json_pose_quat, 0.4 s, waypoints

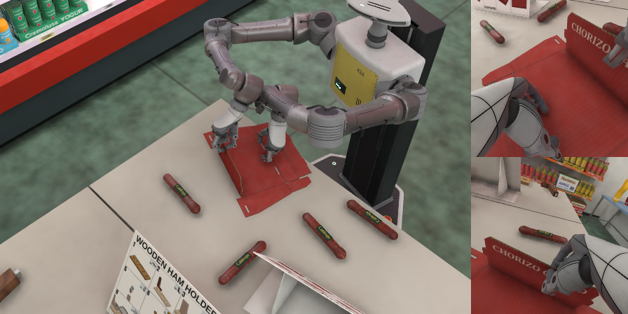R 614 -28 87, 1 26 -97, 99 -14 -3, 0, tips 21 57 116, 17 73 124, 6 47 75, -11 43 67. L 487 -22 14, 24 -42 -88, -28 -89 35, 27, tips 15 -20 122, 17 -79 122, 7 -47 80, -11 -44 72. Base. Camera 1235 1050 1512, -33 -55 -76, -86 51 0
{"right": {"position": [0.614, -0.028, 0.087], "rotation": [0.095, -0.749, -0.650, -0.089], "gripper": 0.000, "thumb": [0.021, 0.057, 0.116], "index": [0.017, 0.073, 0.124], "middle": [0.006, 0.047, 0.075], "ring": [-0.011, 0.043, 0.067]}, "left": {"position": [0.487, -0.022, 0.014], "rotation": [0.199, 0.961, -0.117, 0.151], "gripper": 0.027, "thumb": [0.015, -0.020, 0.122], "index": [0.017, -0.079, 0.122], "middle": [0.007, -0.047, 0.080], "ring": [-0.011, -0.044, 0.072]}, "base": [0.000, 0.000, 0.000]}

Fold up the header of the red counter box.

{"right": {"position": [0.614, -0.029, 0.090], "rotation": [0.098, -0.749, -0.649, -0.087], "thumb": [0.021, 0.057, 0.115], "index": [0.017, 0.075, 0.125], "middle": [0.006, 0.047, 0.076], "ring": [-0.011, 0.042, 0.067]}, "left": {"position": [0.489, -0.022, 0.003], "rotation": [0.213, 0.959, -0.115, 0.148], "gripper": 0.038, "thumb": [0.014, -0.021, 0.123], "index": [0.012, -0.103, 0.125], "ring": [-0.011, -0.044, 0.071]}}
